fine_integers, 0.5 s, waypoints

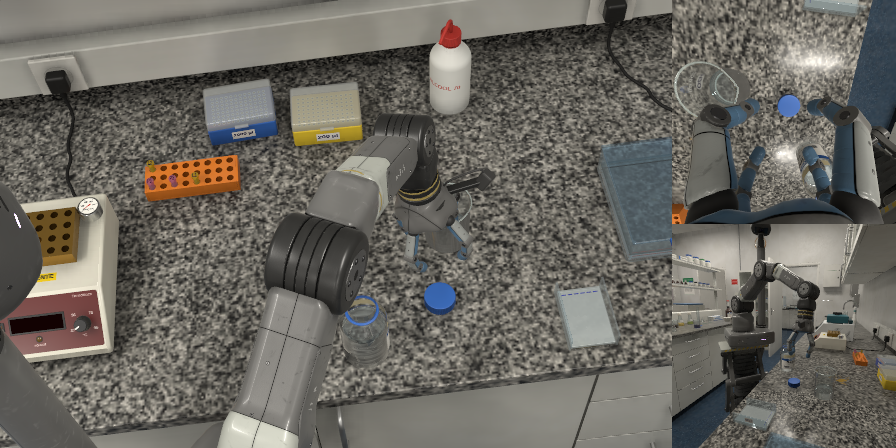R 500 107 139, 8 -16 -98, -99 -9 -7, 71, tips 0 -43 123, 41 0 123, 0 41 123, -41 0 123. Camera -98 -324 1283, 39 41 -83, 64 -77 -8
50000,10722,13893,22536,-20760,2650,7090,0,-4294,12324,4122,0,12341,0,4135,12350,-4146,0,12343

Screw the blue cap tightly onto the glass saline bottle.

48607,9162,8339,21183,-23033,134,7247,0,-4352,12354,4306,0,12348,0,4323,12356,-4308,0,12351
